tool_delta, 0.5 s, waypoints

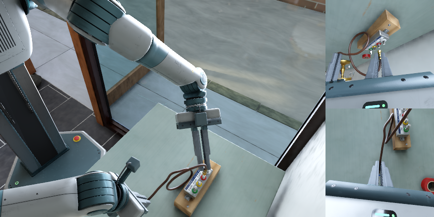R -51 710 277, 31 91 28, 67 0 -75, 6. L 128 659 366, 13 62 -77, 99 0 16, 9. Camera 1567, 0 74 67, 100 -1 0

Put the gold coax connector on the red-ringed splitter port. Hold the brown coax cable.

R500500500500500500494 L501499502500499499491
